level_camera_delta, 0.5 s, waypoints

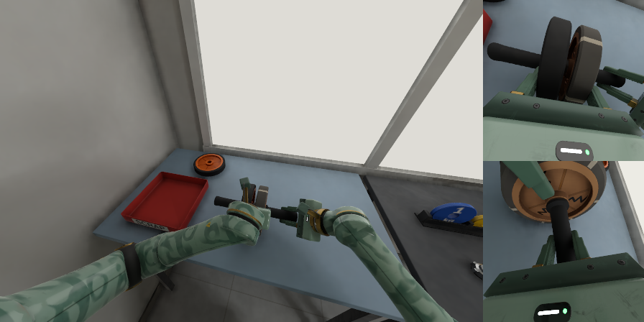R 149 490 321, -54 63 56, 20 -55 81, 31. L 37 455 315, 17 74 65, 97 -1 -23, 77. Base. Head 10 38. Camera 573, 0 62 79, 100 0 0

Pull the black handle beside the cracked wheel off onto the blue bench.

R549501489500500500469 L500500500500500500499 B500500500
